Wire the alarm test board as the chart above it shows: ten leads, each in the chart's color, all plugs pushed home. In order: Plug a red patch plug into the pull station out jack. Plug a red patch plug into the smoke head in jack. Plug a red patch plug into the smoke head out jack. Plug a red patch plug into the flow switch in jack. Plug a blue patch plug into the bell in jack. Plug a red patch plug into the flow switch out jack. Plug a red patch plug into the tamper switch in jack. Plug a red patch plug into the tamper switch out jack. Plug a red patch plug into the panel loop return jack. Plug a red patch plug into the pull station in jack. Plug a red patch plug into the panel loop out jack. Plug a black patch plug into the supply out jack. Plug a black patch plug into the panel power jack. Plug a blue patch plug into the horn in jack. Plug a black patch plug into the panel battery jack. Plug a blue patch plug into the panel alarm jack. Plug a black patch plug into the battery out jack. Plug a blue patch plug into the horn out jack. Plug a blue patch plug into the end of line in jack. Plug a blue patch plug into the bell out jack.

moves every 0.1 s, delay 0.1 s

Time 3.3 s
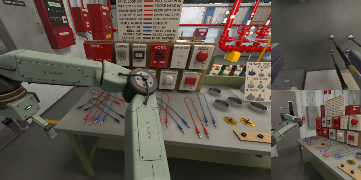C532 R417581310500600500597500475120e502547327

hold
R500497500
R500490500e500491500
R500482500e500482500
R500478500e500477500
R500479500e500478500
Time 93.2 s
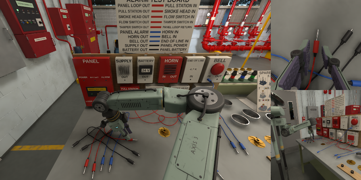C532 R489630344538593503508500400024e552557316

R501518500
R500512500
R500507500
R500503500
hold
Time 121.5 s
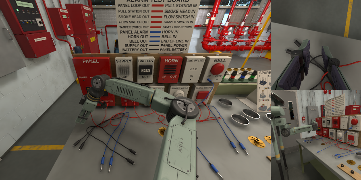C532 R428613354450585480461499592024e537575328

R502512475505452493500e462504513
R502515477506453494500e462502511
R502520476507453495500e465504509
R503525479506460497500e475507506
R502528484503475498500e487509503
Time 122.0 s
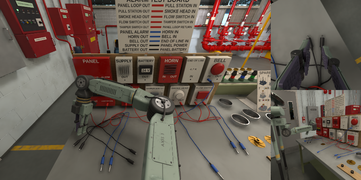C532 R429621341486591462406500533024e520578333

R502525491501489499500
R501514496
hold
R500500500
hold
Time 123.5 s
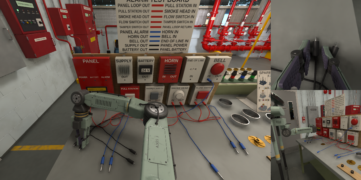C532 R430636338493592462402501519021e520585334

hold
hold
hold
hold
hold
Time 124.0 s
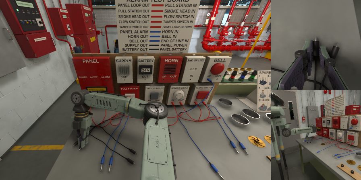C532 R430637338493592463402501519013e520585334

R499490498
R499475497500501501500e503484499
R503455498500507501500e507474498
R507444500500515500500e515471495
R512445504500528500500e527471491
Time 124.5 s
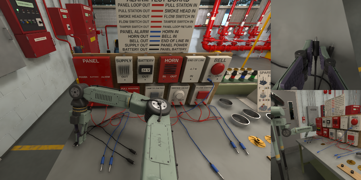C532 R430624337490592463403499525013e521580333

R515456508499539500500e537473486
R519464513499546500500e544474481
R522469516499549500500e544474477
R524473517499548500500e542473474
R526476518500547500500e538471471
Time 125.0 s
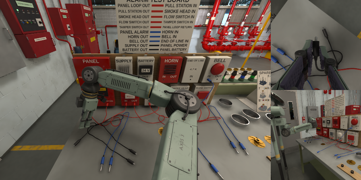C532 R441602344466593483454500589013e544562322

R528477520500547500500e534471469
R530478522500547500500e529481473
R532480523499547500500e523489478
R534481525500548500500e519494482
R533482526500547500500e512497488
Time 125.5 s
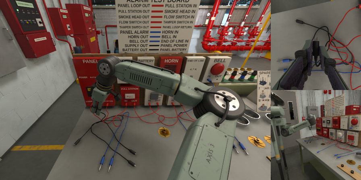C532 R455592354463592511528500596013e557554310

R534481528500547499500e506499494
R533483529499546499500e500495498
R533484532500548499500e495495502
R531484537500547500500e488497509
R530485542500543499500e483492510
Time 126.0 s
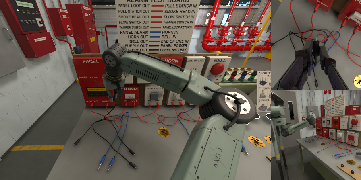C532 R474582371486593535594500535013e559552308

R526487549500532499500e479488511
R520489552501520499500e478491512
R512494546501509499500e480497512
R505498533501503499500e485500510
R501500518
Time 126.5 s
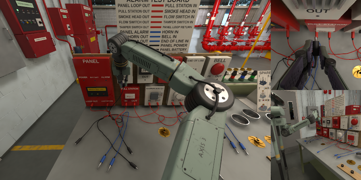C532 R483577392499593537600500502013e550549313

R499500506
hold
R500500500
hold
hold
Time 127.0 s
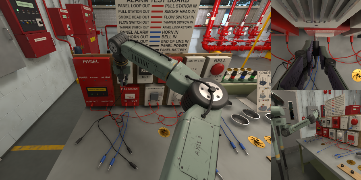C532 R483578395500593538600499502013e548549315

hold
hold
hold
R500500506500501501500
R500500511
R500501512
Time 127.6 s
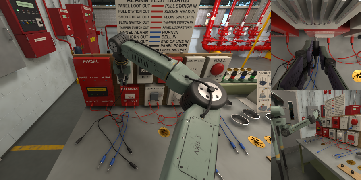C532 R483577397499593538600500501013e547550315

R499501510
R500500508
R500499508
R500500508501500500500
R500500508504500500500
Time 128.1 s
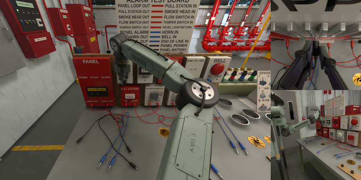C532 R483578401500593537600500501013e544550318

R500501506511500500500
R500500504518500501500e524513491
R500499502523499501500e530517488
R500500501525499501500
R500500500525500501500
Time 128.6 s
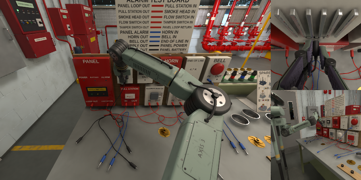C532 R483578402500578563600500501013e555556313

R500500500522500501500
R500500503514499501500
R500500505507499501500
R500500506
hold
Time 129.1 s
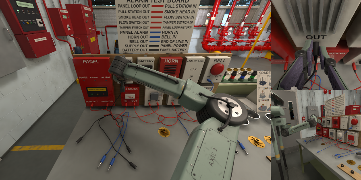C532 R483578402499563578600500502013e561559310

R500500506502500500500
hold
hold
R500501506
R500501506502500500511
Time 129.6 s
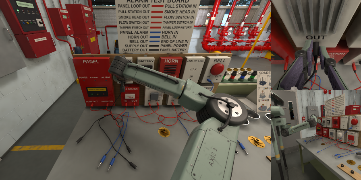C532 R483578402499563578600500502013e561559310

R500501504
R499502499
R499501496
R499500496
R498498489e503494495
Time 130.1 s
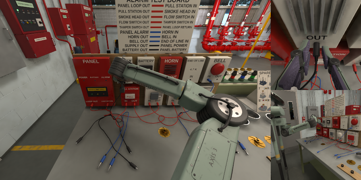C532 R483578401499561579600500502024e561559309

R496495479499498500500e505492492
R489496467498489500500e513499487
R481502461495477499500
R477508462493466498500
R474512467492458497500
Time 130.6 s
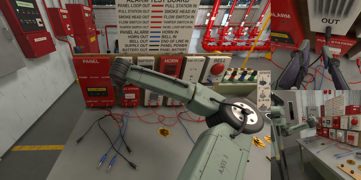C532 R476579385478566572595499530024e568562303

R473515471492456496500
R470518471492455495500e498531510
R467520472494456494500e489526517
R465522473495456494500e479522524
R464524474496456493500
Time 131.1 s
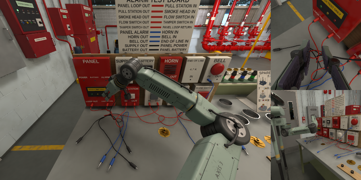C532 R460588371444577530547499588024e566577309

R463527474497456492500
R463528475499457491500
R464529476500458491500
R466529477501458492500
R467530478503457492500e451501524
